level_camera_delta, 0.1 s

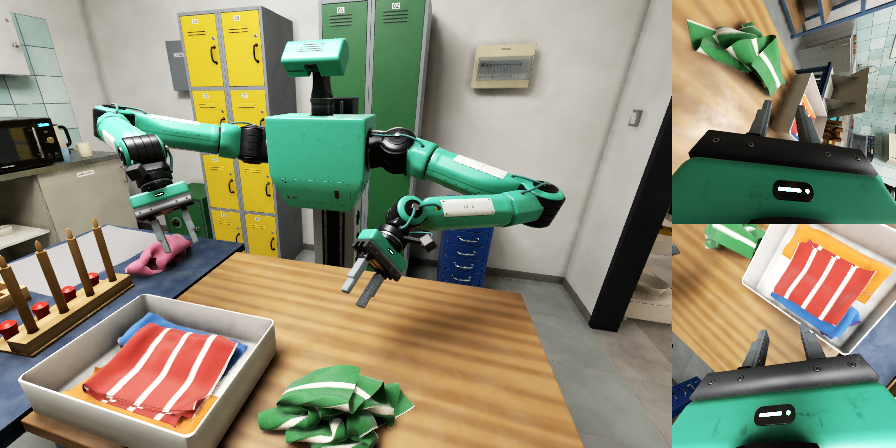R -335 293 617, 37 86 -34, -87 20 -46, 46. L 36 355 514, -55 53 -64, -64 -77 -9, 36. Base. Camera 516, 0 38 93, 100 0 0

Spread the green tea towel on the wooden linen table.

R534506527487489496500 L531520489502500517500 B500500500
